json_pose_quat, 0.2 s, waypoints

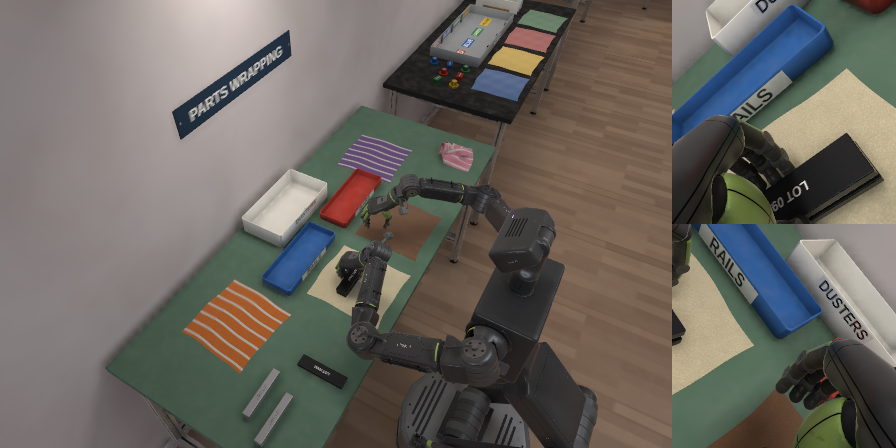R 565 -231 87, 0 1 -100, 90 43 1, 49, tips 15 15 124, 21 79 126, 4 79 125, -13 79 122, -28 81 109. L 547 -27 33, -1 0 -100, -100 2 1, 34, tips 15 -21 125, 21 -70 126, 4 -71 125, -12 -70 121, -28 -67 109. Base. Camera 30 890 1407, 37 -58 -73, -85 -53 -1
{"right": {"position": [0.565, -0.231, 0.087], "rotation": [0.000, -0.536, -0.844, -0.004], "gripper": 0.049, "thumb": [0.015, 0.015, 0.124], "index": [0.021, 0.079, 0.126], "middle": [0.004, 0.079, 0.125], "ring": [-0.013, 0.079, 0.122], "little": [-0.028, 0.081, 0.109]}, "left": {"position": [0.547, -0.027, 0.033], "rotation": [0.002, 0.699, -0.715, -0.002], "gripper": 0.034, "thumb": [0.015, -0.021, 0.125], "index": [0.021, -0.070, 0.126], "middle": [0.004, -0.071, 0.125], "ring": [-0.012, -0.070, 0.121], "little": [-0.028, -0.067, 0.109]}, "base": [0.000, 0.000, 0.000]}

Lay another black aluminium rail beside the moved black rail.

{"right": {"thumb": [0.015, 0.014, 0.124], "index": [0.021, 0.079, 0.125], "ring": [-0.013, 0.080, 0.122]}, "left": {"position": [0.547, -0.027, 0.032], "rotation": [0.002, 0.700, -0.714, -0.002], "gripper": 0.019, "thumb": [0.015, -0.046, 0.118], "index": [0.020, -0.056, 0.122], "middle": [0.004, -0.063, 0.123], "ring": [-0.013, -0.068, 0.121], "little": [-0.027, -0.067, 0.109]}}
